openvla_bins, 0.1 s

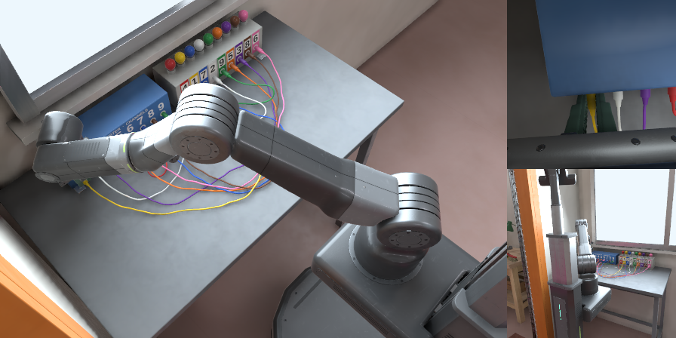R -416 24 1172, -12 43 90, 71 -60 38, 10. Base. Camera 1847, 0 -54 -84

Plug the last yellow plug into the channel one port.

127 127 129 128 128 128 0 128 128 128
